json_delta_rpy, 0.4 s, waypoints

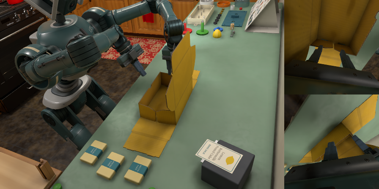R 369 39 108, 53 -1 -85, 42 87 25, 0. L 501 114 85, 2 -1 -100, -100 -3 -2, 57. Base. Camera 817 -742 675, -41 68 -61, 90 43 -12

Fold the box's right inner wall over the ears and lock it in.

{"right": {"position": {"x": -5.2, "y": -98.6, "z": -8.8}, "rotation": {"roll": 16.8, "pitch": 11.3, "yaw": -35.9}}, "left": {"position": {"x": -3.0, "y": -0.3, "z": -9.6}, "rotation": {"roll": 0.2, "pitch": 1.0, "yaw": -0.1}}, "base": {"forward": 0.0, "left": -0.1, "turn_left": 0.0}}
